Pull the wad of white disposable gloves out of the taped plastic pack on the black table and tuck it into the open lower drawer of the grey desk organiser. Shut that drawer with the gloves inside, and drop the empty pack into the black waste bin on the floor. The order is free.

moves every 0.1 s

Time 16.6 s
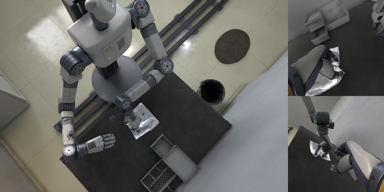C576 R449811266558579521574439527040t515519624i521574626m504574625r488575622l473577609e382820316 L479834284482597481427500568030t515492624i516438626m506456574r490460566l479461560e528795369

Li500506500
Li501506500
Li501506500
Li501506499
Li501507498
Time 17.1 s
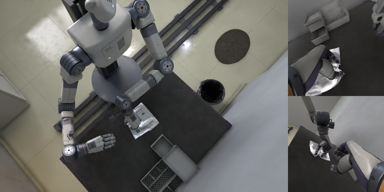C576 R449811266558579521574439527040t515519624i521574626m504574625r488575622l473577609e382820316 L479834284482597481427500568025t515492624i517447626m506456574r490460566l479461560e528795369

Li501506498
hold
Li500501500
hold
Lt500486500i499495501
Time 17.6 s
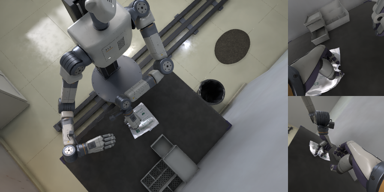C576 R449811266558579521574439527040t515519624i521574626m504574625r488575622l473577609e382820316 L479834284482597481427500568023t515491624i517452625m506456574r490460566l479461560e528795369

L500499502t500485500i498478501e503497499
L499497504e505494499
L499497507e507493499
L498499509e507493500
L498501509e505497501
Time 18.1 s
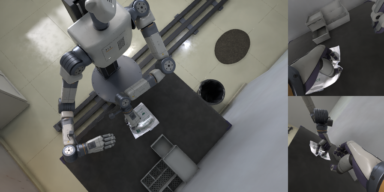C576 R449811267558579521574439527040t515519624i521574626m504574625r488575622l473577609e382820316 L478834287482597481427500568019t515477624i515430626m506456574r490460566l479461560e531793369

L498502507e503500502
L498503505
hold
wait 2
Lt500495500i500506500
hold
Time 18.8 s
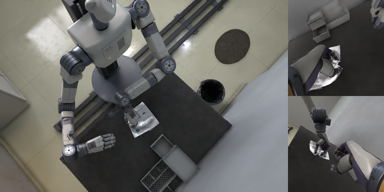C576 R449811266558579521574439527040t515519624i521574626m504574625r488575622l473577609e382820316 L478834289482597481427500568018t515476624i515431626m506456574r490460566l479461560e531793369

Li500506500
Lt500496500i500506500
Li500506500
Lt500497500i501506500
Lt500496500i501507499
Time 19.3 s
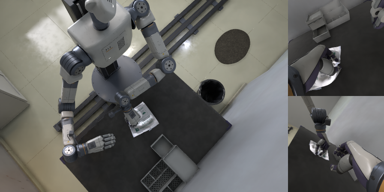C576 R449811266558579521574439527040t515519624i521574626m504574625r488575622l473577609e382820316 L478834289482597481427500568007t515470624i516440626m506456574r490460566l479461560e531793369

Li501506500
Lt499496500i500506500
Lt499496500i500505500
Lt500496500i501507498
Lt500495500i501506498
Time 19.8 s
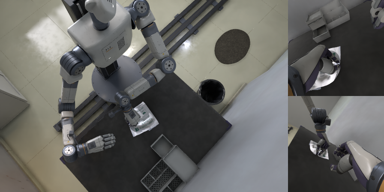C576 R449811266558579521574439527040t515519624i521574626m504574625r488575622l473577609e382820316 L478834289482597481427500568000t515465624i516448626m506456574r490460566l479461560e531793369

Lt500495500
Lt500494500
Lt500493499
Lt500492499
Lt501493498i501503499
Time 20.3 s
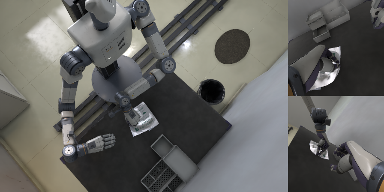C576 R449811266558579521574439527040t515519624i521574626m504574625r488575622l473577609e382820316 L478834289482597481427500568000t514462625i517448626m506456574r490460566l479461560e531793369

Lt502487496i502510497m500500498r500500498l500500498
Lt502481493i503517493m500500497r500500497
Lt502480492i503519492m500500497l501500497
Lt502478492i503519492m500500497r500500497l501499497
Lt502476492i503519492m500500497r500500497
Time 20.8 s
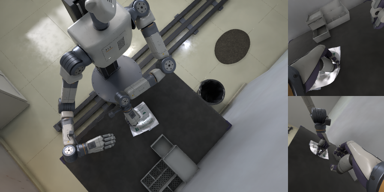C576 R449811266558579521574439527040t515519624i521574626m504574625r488575622l473577609e382820316 L478834289482597481427500568000t514462625i517449626m506456570r490460562l479460556e531793369

Li504520491m500500497l501500498
Lm500500497r500500497l500500498
Lm500500497l500500498
Lm500500497r500499497l500500498
L500499500m500500497l500499498
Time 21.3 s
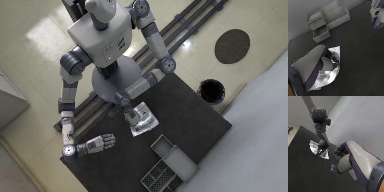C576 R449811266558579521574439527040t515519624i521574626m504574625r488575622l473577609e382820316 L478834289482597481427500568000t514460625i516447626m506456566r490459558l479460553e531793369

L502493502500500501500m500500497r500499498
L504485503500499501500m500499498
L507478505499498501500r499499499l500499499e510489500
L508475506499497502500m500499499e515479497
L506482504r499499499e512481497
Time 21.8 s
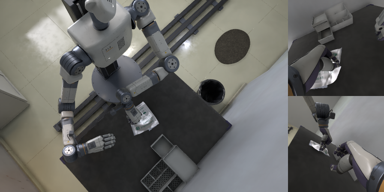C576 R449811267558579521574439527040t515519624i521574626m504574625r488575622l473577609e382820316 L480825291481596479425499566000t514460625i516447626m506455563r490458557l478458551e535788369

Lr500499499
L500499500
Lr500499499
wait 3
R501501502 L501498501
R505503515501502498500 L508486506499498501500e510492503
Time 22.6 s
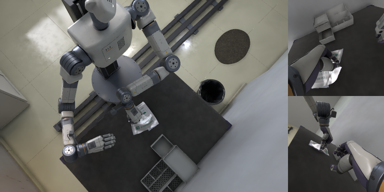C576 R450811267558579521574439527040t515519624i521574626m504574625r488575622l473577609e382820316 L481824291480596480425499566000t514460625i516447626m506455563r490457556l478458551e537786369

R510505529501505496500 L515473511498496503500e521478504
R513507537501506495500 L520466515498495503500e524477507
R514507537501506495500 L520467517498495503500e522484510
R514507537501506495500 L521470517498495504500
R513507537501506495500 L523473518498495504500
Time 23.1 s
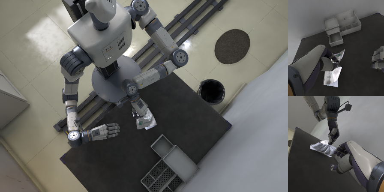C576 R456814283566574516571432519040t515519624i521574626m504574625r488575622l473577609e383829336 L490809298477594474420497559000t514460625i516447626m506455563r490457556l478458551e548778373

R513507537502506495500 L525477520499495503500
R513507537502506496500e500504547 L527481521499495503500
R514508537501506495500e489497546 L528482522498495503500
R513507534501505495500e481492540 L527484521498496503500
R508504522501503497500e486493525 L517490514499497502500
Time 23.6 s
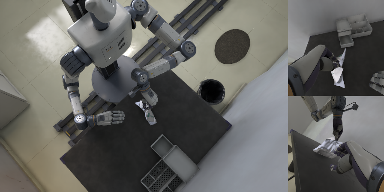C576 R464818302573568510567426510040t515519624i521574626m504574625r488575622l473577609e380830360 L503798309474591469415494552000t514460625i516447626m506455563r490457556l478458551e559776385

Re494497509
R500501500
hold
hold
hold
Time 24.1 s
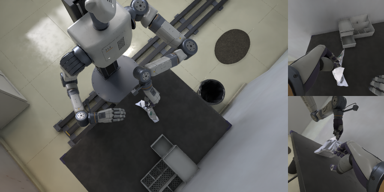C576 R464818304574567509566426509040t515519624i521574626m504574625r488575622l473577609e379829362 L505797310474591468414493551000t514460625i516447626m506455563r490457556l478458551e560776386

hold
hold
hold
hold
hold
